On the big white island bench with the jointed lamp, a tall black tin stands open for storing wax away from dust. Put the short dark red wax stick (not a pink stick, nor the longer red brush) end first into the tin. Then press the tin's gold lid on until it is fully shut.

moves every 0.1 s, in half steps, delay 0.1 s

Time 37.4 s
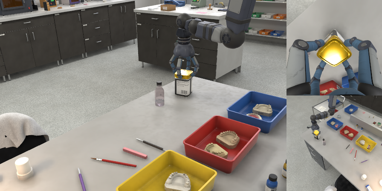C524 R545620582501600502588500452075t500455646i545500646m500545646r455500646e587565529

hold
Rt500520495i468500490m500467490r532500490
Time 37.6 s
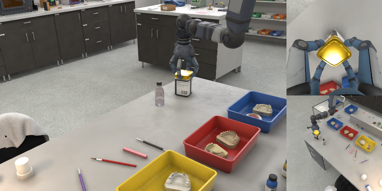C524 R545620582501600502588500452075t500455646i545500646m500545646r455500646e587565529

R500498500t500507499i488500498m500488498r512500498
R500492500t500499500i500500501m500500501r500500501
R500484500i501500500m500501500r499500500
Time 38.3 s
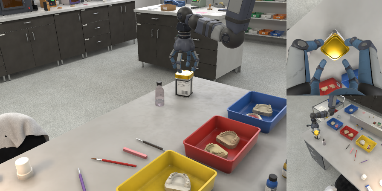C524 R545611582499600504588503452078t500453645i547500646m500547646r453500646e586565530

R517438479525500520500t500490501i510500500m500510500r490500500
R519448477525500520500t500490501i511500500m500511500r489500500
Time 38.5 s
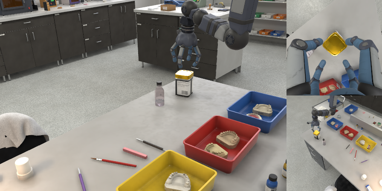C524 R546603580492599513587513453086t500449646i551500647m500551647r449500646e589565526

R514470484516500514500
R505490493i504500500
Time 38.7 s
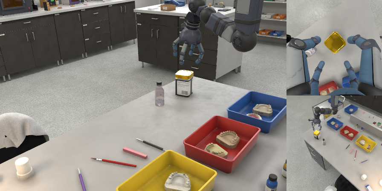C524 R548598578485596522586524455101t500441647i559500647m500558647r442500646e596566517

hold
hold
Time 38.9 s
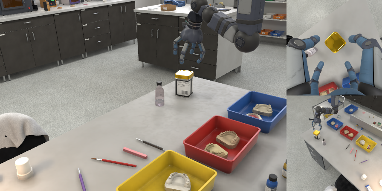C524 R548597578484596522586525455103t500440647i560500647m500560647r440500646e596566517

hold
hold
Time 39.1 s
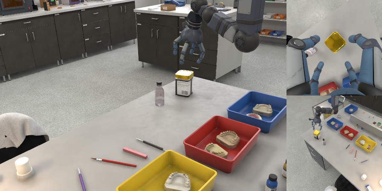C524 R548597578484596522586525455103t500440647i560500647m500560647r440500646e596566517

hold
hold
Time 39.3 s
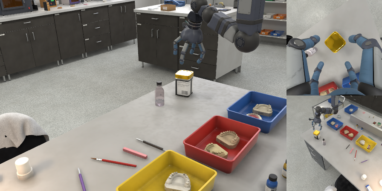C524 R548597578484596522586524455103t500440647i560500647m500560647r440500646e596566517

hold
hold
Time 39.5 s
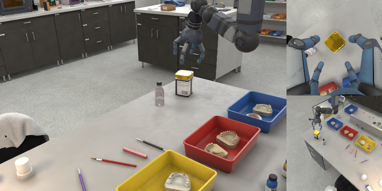C524 R548597578484596522586524455103t500440647i560500647m500560647r440500646e596566517

hold
hold
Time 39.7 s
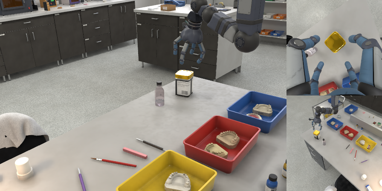C524 R548597578484596522586524455103t500440647i560500647m500560647r440500646e596566517

done
